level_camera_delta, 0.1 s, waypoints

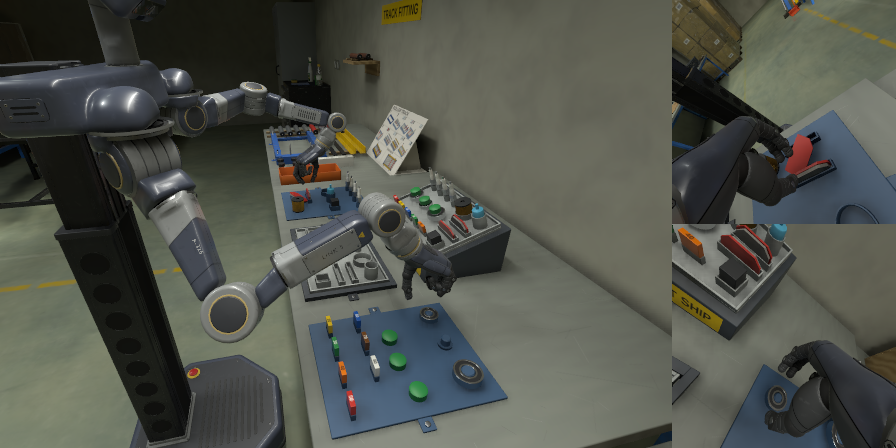R 184 482 590, 0 100 0, 98 0 22, 54, tips 15 12 125, 24 81 125, 7 81 125, -10 40 66, -22 39 59. L -114 461 1224, 0 100 0, 96 1 28, 22, tips 15 -28 124, 24 -65 125, 7 -66 125, -9 -40 66, -22 -39 60. Base. Camera 544, -1 47 88, 100 1 0

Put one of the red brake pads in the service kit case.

R511514482500500500501t500500500i500499500m500500500r500500500l500500500 L501517504501507499499t500500500i500500500m500500500r500500499l500500500 B500500500
